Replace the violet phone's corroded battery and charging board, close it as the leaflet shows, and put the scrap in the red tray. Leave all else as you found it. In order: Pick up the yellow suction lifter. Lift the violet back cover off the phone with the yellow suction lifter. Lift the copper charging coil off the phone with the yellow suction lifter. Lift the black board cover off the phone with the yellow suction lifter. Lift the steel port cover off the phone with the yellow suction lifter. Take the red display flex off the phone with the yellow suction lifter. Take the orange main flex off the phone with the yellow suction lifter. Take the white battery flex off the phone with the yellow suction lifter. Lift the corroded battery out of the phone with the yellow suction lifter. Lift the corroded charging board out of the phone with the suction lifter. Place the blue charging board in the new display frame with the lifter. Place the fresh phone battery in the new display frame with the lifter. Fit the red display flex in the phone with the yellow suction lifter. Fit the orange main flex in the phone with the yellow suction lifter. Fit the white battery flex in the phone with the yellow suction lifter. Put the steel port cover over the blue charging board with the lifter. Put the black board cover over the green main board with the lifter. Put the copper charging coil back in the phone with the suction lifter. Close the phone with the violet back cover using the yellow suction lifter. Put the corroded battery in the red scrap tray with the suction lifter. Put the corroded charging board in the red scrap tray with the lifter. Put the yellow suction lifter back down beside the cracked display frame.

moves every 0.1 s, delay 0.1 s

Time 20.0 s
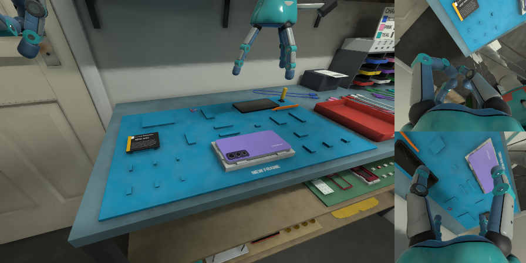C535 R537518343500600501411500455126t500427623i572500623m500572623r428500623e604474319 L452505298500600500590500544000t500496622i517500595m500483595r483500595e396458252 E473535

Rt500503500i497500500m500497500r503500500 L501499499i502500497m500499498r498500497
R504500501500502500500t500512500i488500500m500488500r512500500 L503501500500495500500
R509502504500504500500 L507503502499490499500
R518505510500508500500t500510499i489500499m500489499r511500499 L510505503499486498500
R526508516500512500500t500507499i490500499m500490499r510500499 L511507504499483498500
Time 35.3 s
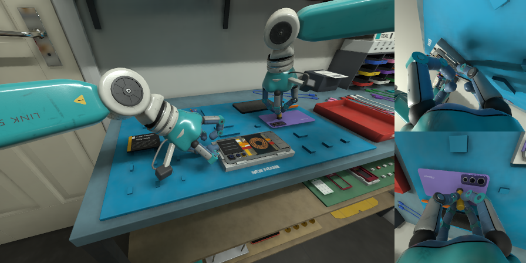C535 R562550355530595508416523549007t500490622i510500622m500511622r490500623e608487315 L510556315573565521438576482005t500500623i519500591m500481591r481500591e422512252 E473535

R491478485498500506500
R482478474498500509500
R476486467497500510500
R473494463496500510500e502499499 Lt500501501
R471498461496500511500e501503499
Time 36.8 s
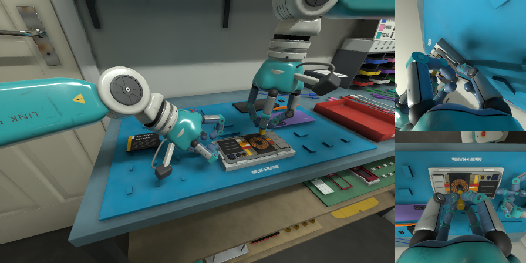C535 R536542321497600497413499548007t500490622i510500622m500511622r490500623e610488313 L510556315573565521438576482006t500500623i519500591m500481591r481500591e422512251 E473535

R501500500
R501505500501500500500
R501510499502499499500
R501510499 Lt500501502
R501508500
R501506500
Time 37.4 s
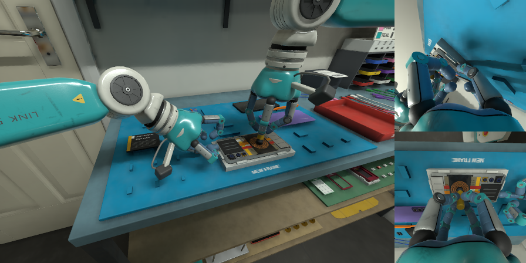C535 R536546321498600499412499548007t500490622i510500622m500511622r490500623e609490313 L510556315573565521438576482006t500500623i519500591m500481591r481500591e422512251 E473535

R501504500 Lt500502501
Lt500501500
hold
R501501500 Lt500503501
R501498500 Lt500502501
R501496500
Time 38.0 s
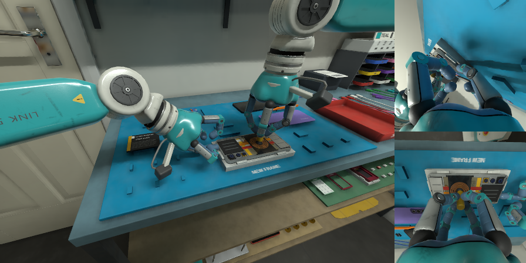C535 R536547321498600499412498548007t500490622i510500622m500511622r490500623e609491313 L510556315573565521438576482005t500500623i519500591m500481591r481500591e422512251 E473535

R501493500
R501488500i468500474 Lt500502501
R502487500
R501492500
hold
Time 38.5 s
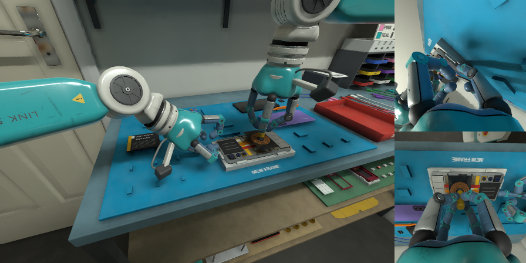C535 R536544321498600499412498548007t500490622i510500623m500511622r490500623e609489313 L510556315573565521438576482006t500500623i519500591m500481591r481500591e422512251 E473535

hold
hold
R501499508 Lt500502500
R500499518
R499500530
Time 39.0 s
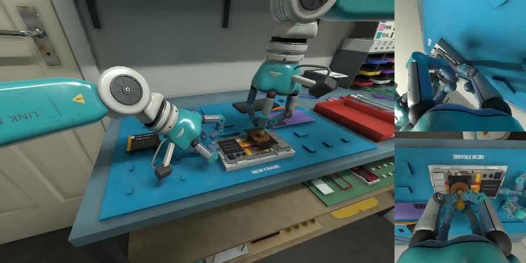C535 R536543323498600499412499548007t500490622i510500623m500511622r490500623e609488314 L510556315573565521438576482006t500500623i519500591m500481591r481500591e422512251 E473535

R499501540501501500500
R499503544 Lt500501501
R499506542
R500513530 Lt500500501
R500517516
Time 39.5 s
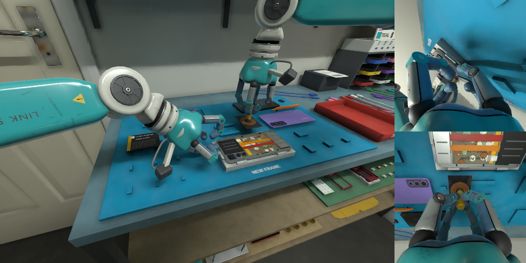C535 R535545342498600499413499549007t500490622i510500623m500511622r490500623e604489317 L510556315573565521438576482006t500500623i519500591m500481591r481500591e422512251 E473535

R501515506
R501511501 Lt500501501
R501508500
R501505500500500499500
R499505499501500494500 Lt500501501
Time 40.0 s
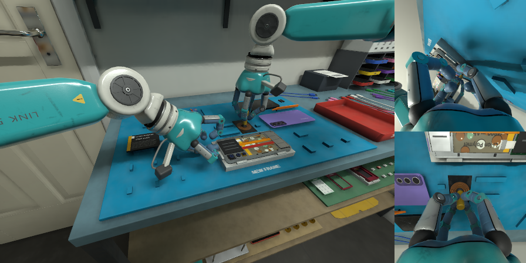C535 R535552347498600500413498548007t500490622i510500623m500510622r490500622e602493317 L510556315573565521438576482006t500500623i519500591m500481591r481500591e422512252 E473535

R496505498503500488500
R494505497504500485500
R494506497504500485500
R494506497504499485500
R495507497504499486500
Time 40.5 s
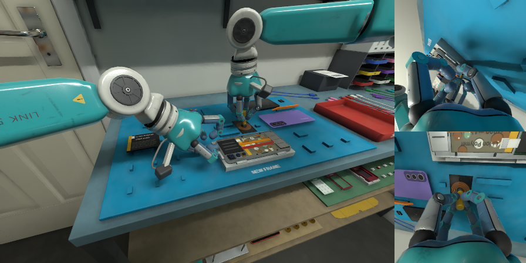C535 R533552347521598506414515549007t500490623i510500622m500510622r490500623e592494321 L510556315573565521438576482006t500500623i519500591m500481591r481500591e422512252 E473535

R498506498503500492500
hold
hold
R502495498499500501500
R501483495498500503500e506485503
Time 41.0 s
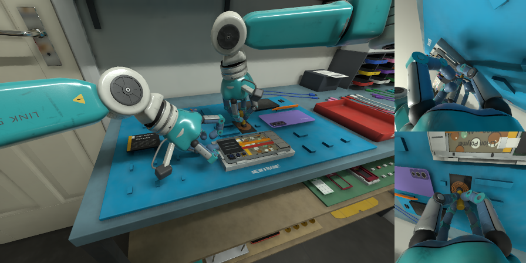C535 R532552346531595510416522549007t500490623i510500622m500510622r490500623e585494323 L510556315573565521438576482005t500500623i519500591m500481591r481500591e422512252 E473535

R497473487498500507500e512478503
R493472476497500511500e515483500 Lt500502501
R489482466496501513500
R486493459495501513500
R484498458496500512500
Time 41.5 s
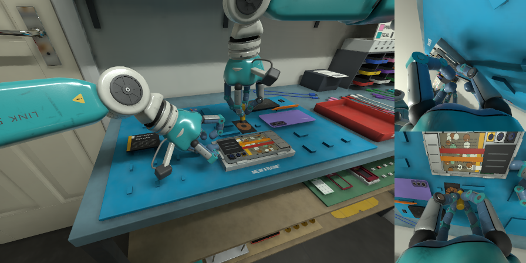C535 R527542333514599505413510549007t500490622i510500622m500510622r490500623e591488323 L510556315573565521438576482005t500500623i519500591m500481591r481500591e422512251 E473535

R485498462496500511500
R490498472497500508500
R494499483498500505500
R498499492499500503500
hold
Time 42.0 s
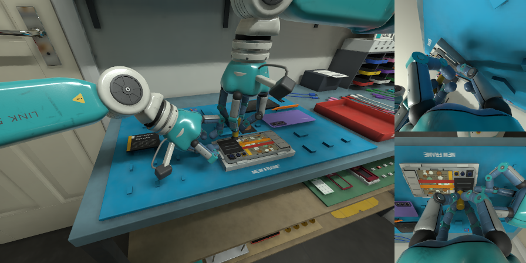C535 R520542318499600500412499548007t500490623i510500622m500510622r490500623e593492321 L510556315573565521438576482006t500500623i519500591m500481591r481500591e422512251 E473535

hold
hold
hold
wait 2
R501499501
hold
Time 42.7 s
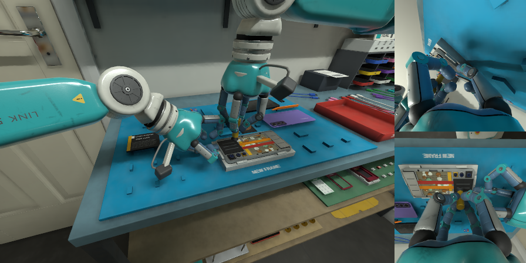C535 R520542318498600499413499548007t500490623i510500622m500510622r490500623e594492321 L510556315573565521438576482006t500500623i519500591m500481591r481500591e422512251 E473535

hold
hold
R501505500499500500500
R500511500499500499500
R500511500
R501507500
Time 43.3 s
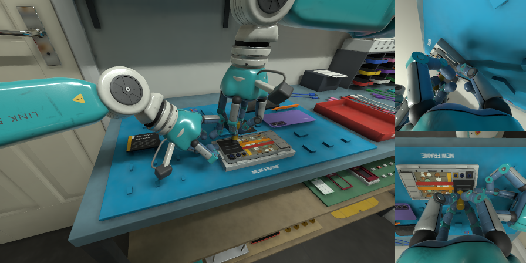C535 R520545318499600499413500548007t500490623i510500622m500510622r490500623e593494320 L510556315573565521438576482006t500500623i519500591m500481591r481500591e422512251 E473535

R501505500 Lt500502501
R501503500
R501502499
hold
R501500500
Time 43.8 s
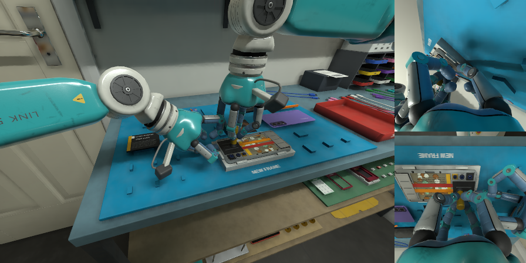C535 R520547318499600499413500548007t500490622i510500622m500510622r490500622e593495320 L510556315573565521438576482006t500500623i519500591m500481591r481500591e422512251 E473535

R501498500
R501495500
R501492500
R501488500
R501488500
R501492500
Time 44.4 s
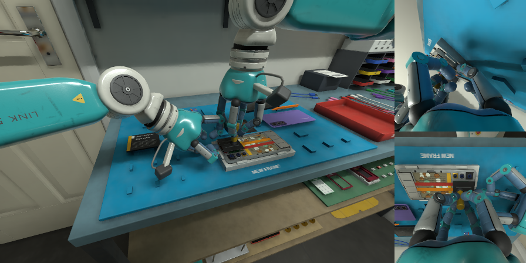C535 R520544318499600499413500548007t500490623i510500623m500510622r490500623e593494320 L510556315573565521438576482006t500500623i519500591m500481591r481500591e422512251 E473535

hold
hold
R505499501
R512499504
R525499508
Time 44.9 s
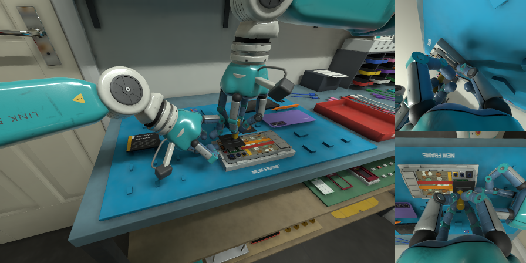C535 R520543318499600499413500548007t500490623i510500623m500510622r490500623e594493321 L510556315573565521438576482006t500500623i519500591m500481591r481500591e422512251 E473535

R537499512
R545499515
R550499516499500500500
R552500517
R552500517
